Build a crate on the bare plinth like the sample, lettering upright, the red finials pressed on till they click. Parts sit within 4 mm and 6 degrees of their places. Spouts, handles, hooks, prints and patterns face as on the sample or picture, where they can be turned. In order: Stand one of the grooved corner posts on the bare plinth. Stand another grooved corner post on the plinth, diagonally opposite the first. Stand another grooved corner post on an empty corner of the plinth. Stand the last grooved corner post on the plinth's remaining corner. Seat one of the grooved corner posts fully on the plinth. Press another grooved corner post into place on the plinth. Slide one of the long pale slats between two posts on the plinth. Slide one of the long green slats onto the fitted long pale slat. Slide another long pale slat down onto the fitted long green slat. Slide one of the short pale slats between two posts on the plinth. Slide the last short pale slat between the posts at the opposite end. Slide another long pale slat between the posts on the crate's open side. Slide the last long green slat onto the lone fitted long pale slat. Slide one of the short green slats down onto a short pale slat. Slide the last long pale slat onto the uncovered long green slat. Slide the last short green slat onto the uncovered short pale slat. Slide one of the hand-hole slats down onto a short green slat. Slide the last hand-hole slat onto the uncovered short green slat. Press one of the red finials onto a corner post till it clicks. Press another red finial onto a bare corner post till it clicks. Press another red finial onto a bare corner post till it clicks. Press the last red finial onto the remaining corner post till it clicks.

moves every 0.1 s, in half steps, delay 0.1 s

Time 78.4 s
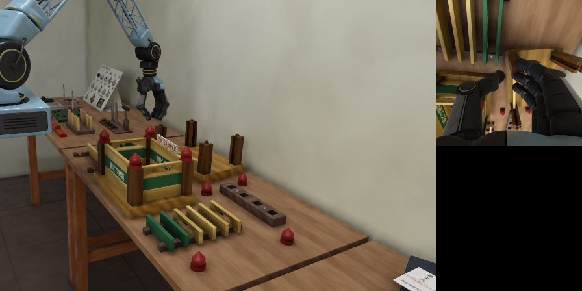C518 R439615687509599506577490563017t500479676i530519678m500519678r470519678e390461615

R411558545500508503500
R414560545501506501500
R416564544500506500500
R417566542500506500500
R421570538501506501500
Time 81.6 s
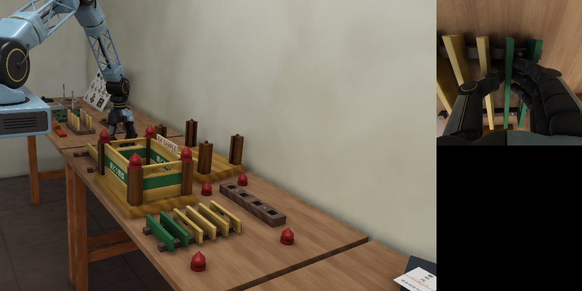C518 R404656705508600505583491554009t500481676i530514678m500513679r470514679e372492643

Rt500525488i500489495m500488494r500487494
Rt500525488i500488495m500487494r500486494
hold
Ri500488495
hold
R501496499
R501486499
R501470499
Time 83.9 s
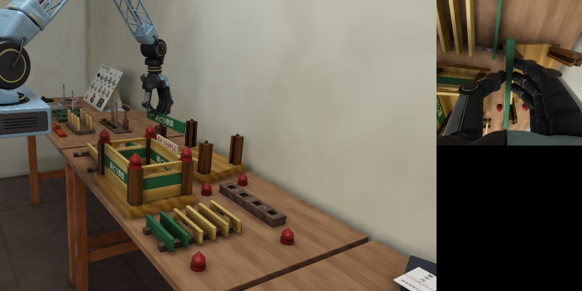C518 R449609681508599506574490567007t500484675i530514678m500513678r470513678e395459610

R577496460500494500500
R550518474
R523534487
R504534496
R500522500
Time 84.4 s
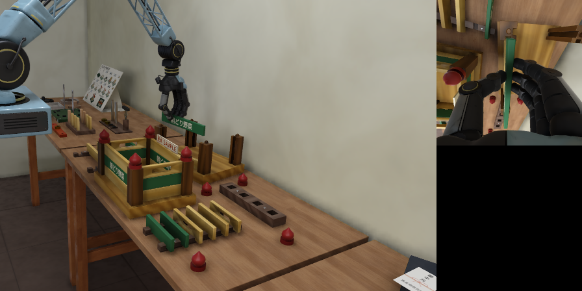C518 R466610672507600507571490570006t500484675i530514678m500513678r470513678e406461605

R500508500
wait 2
R500500500
hold
R500502500
R500506500
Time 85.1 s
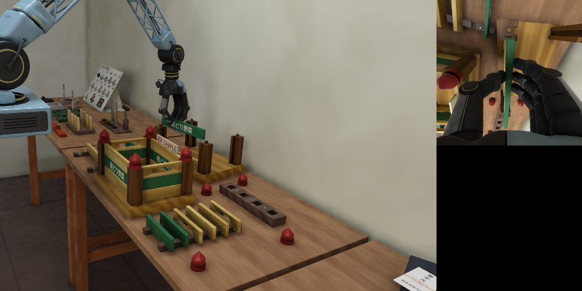C518 R466613672507599507571490570006t500484675i530514678m500513678r470513678e406462606

R500508500499498499500e495506510
R500512500e497508511
R499522501e504512513
R500528500e509516513
R501522499e505512509
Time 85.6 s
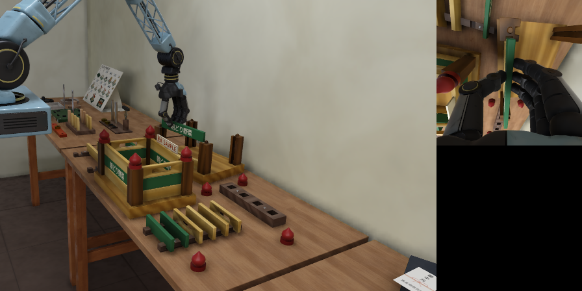C518 R466618672508600506571490570006t500484675i530514678m500513678r470513678e407465609

Re503506503
hold
R500498500
R500502500
R500512500
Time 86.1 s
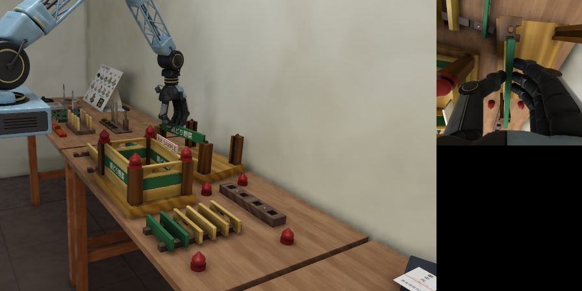C518 R466619672508599506570490570006t500484675i530514678m500513678r470513678e407466609

R500526500
R499552501
R499570501
R499572501
R499556501
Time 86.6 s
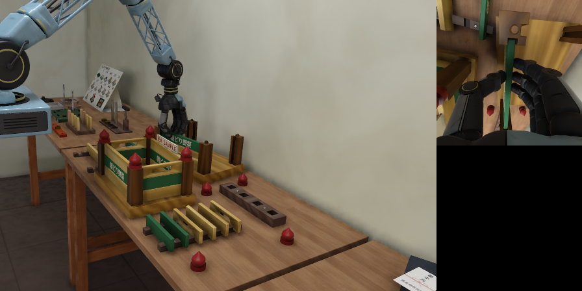C518 R466631673508600506570490570006t500484675i530514678m500513678r470513678e410471613

R497536500
R499522499501500501500t500518492i500490496m500490496r500490496
R500510500t500506498i500497499m500497499r500496499
R501502499500500500500t500499500i500501500m500501500r500501500
hold
